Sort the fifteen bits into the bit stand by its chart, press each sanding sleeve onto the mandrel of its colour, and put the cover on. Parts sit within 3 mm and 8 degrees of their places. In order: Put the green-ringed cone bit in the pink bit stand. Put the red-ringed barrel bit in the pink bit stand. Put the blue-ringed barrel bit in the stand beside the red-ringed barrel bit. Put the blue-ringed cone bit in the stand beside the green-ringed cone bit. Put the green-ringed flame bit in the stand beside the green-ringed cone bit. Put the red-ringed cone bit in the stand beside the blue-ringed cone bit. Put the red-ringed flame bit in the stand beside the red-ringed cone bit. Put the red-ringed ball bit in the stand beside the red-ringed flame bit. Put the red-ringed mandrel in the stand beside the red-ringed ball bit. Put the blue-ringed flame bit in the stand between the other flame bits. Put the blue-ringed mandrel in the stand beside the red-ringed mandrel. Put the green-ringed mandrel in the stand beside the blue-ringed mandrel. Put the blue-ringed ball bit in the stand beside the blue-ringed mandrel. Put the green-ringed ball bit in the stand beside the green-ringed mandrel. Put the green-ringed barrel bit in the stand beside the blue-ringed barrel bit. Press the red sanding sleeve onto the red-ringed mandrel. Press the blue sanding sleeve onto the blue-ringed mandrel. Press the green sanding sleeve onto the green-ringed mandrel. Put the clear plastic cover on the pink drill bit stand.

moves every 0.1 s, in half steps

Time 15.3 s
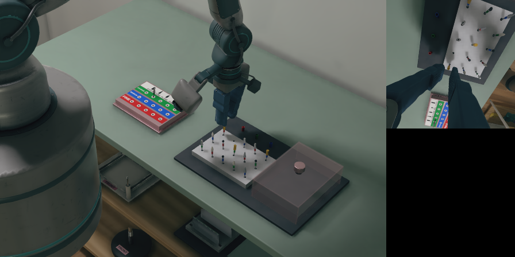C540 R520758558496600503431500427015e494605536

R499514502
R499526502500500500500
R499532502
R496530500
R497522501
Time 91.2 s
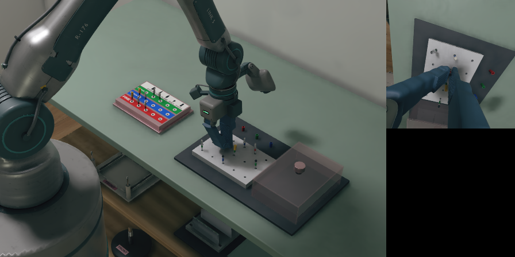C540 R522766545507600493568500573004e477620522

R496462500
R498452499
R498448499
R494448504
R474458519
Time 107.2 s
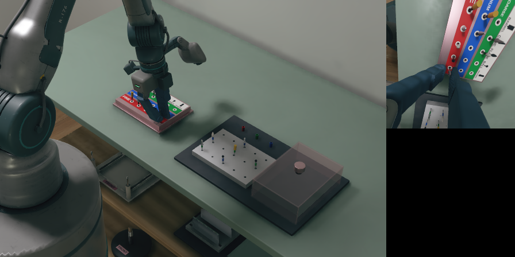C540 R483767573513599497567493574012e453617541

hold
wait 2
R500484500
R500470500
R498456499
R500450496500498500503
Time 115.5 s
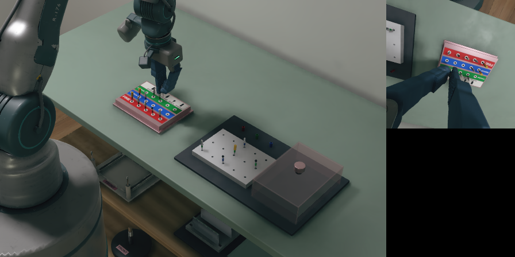C540 R482753583506600504427501568005e449610534

R457510538
R475510522
R492506508
R497500501502500501500
hold
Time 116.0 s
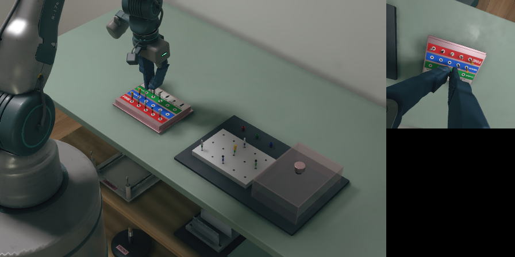C540 R476755589505600505427500568005e447612538

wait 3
R502498496
hold
R502498496
hold
hold
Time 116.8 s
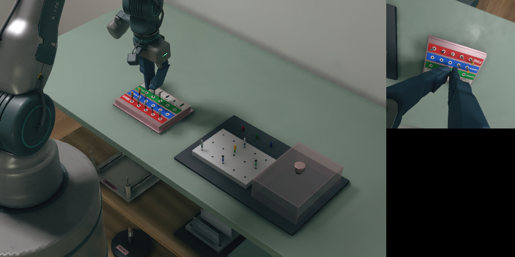C540 R476755589505600505427500568005e447612538

R499498497
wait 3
R500508500
R502520501
R502534501
R500536500
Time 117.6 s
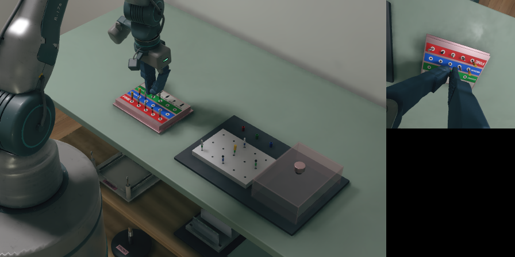C540 R476761589505600505427500568005e448615541

R499532497
R499522497
R499514497
R498510499
hold
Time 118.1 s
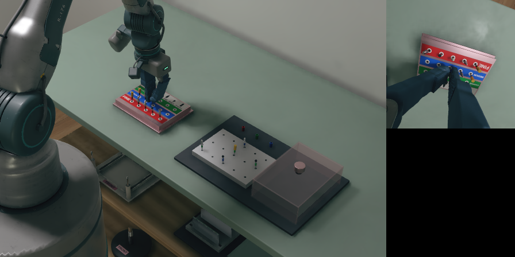C540 R476766589505600505427500568005e450618544

hold
R499498497
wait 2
R501506498
R501512498500500500510
R499510497500500500506
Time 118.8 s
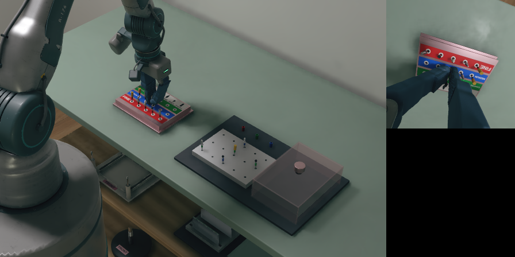C540 R476768589505600505427500568005e451620545

R499500497
hold
hold
hold
R501484498
R501470498
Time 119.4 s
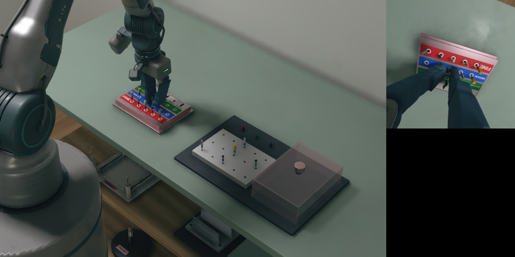C540 R476766589505600505427500568012e451619545

R499454497
R502450495500500500503
R521456483502500501500
R545470467
R568484449502500501500
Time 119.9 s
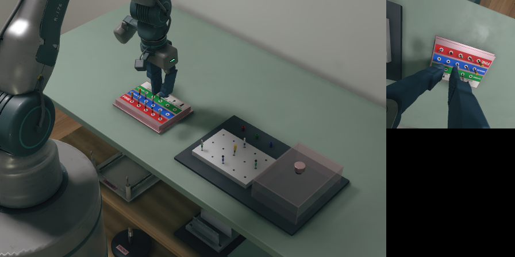C540 R482757585504600506427499568015e450613537

R581490440504500500500
R587494436
R587496436503500499500
R587498438503500499500
R586498435503500499500
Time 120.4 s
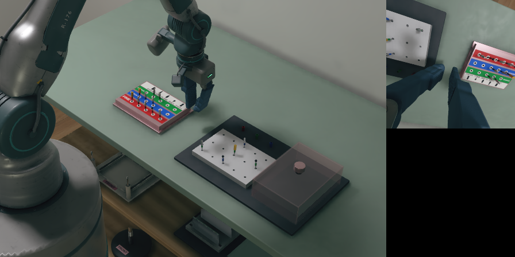C540 R504756569504599510427496568015e462612527

R586496435503500499500
R585496437503500499500
R585496437503500499500
R584498439503500499500
R572502447
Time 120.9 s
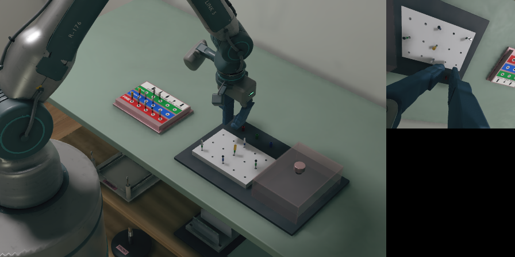C540 R527756553503599513426493567015e474615517

R559504456502502501500
R539506471
R519508482
R505506493499500497500
hold
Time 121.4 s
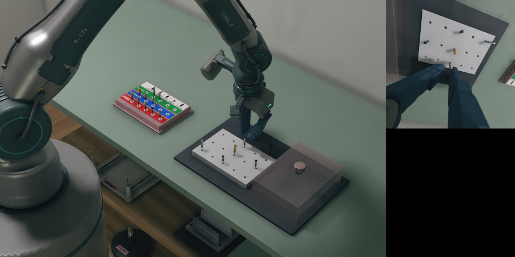C540 R534758548503599514427493568015e480618513

hold
hold
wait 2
R496496500
R495496502
hold
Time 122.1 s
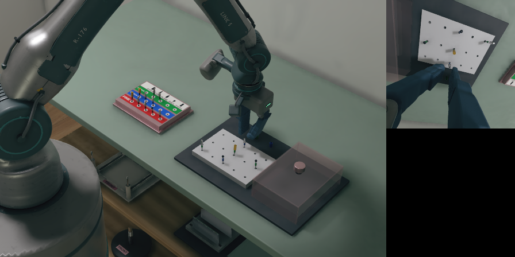C540 R534758548503599513427493568015e480618513

hold
hold
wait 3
R496506498504500495497
R497516497508500492500
R498526499
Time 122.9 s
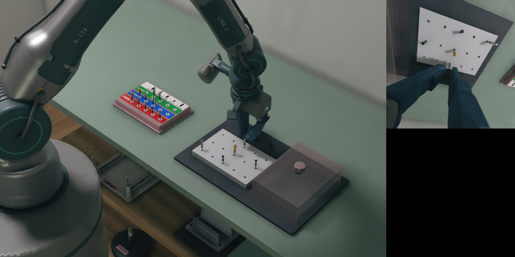C540 R534760547506598517427493568012e480618513

R501532503
R502530505
R498522504
R497514501
R497506501
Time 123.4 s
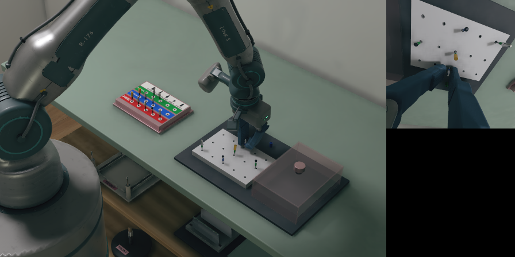C540 R534767548506598517427493568012e484623515

R500500500
hold
R498498499500500500488
hold
hold
hold
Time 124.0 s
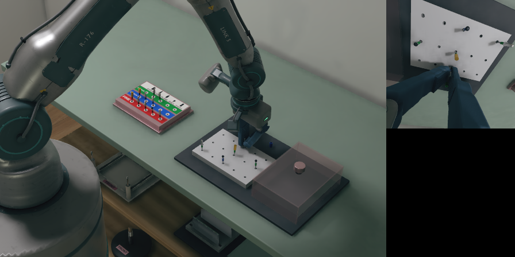C540 R534767548506598517427493568004e484623515

hold
hold
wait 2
R496488498
R496476498
R496460498
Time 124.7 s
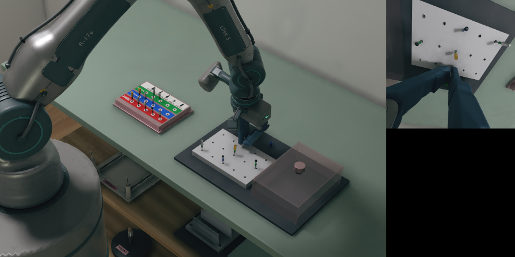C540 R534765548506598517427493568004e483622514

R496452500
R496448500
R495450502
R476458514
R454470530
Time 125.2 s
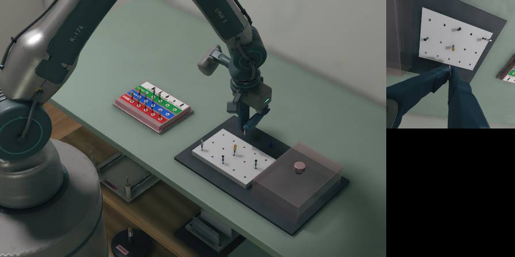C540 R533754549506598517427493568004e476615512

R432484544
R419494554499500502500
R413498558
R411498559498498504500
R411498557
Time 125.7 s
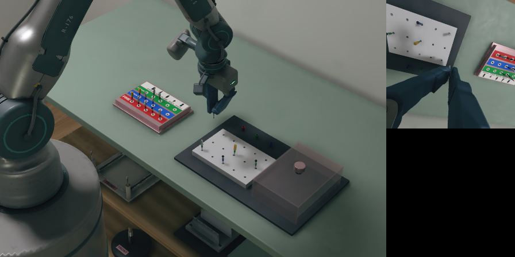C540 R513752563506599515427494568004e465610519

R411500557
R412500555499500502500
R415500554
R426504548499500502500
R441506539501500503500
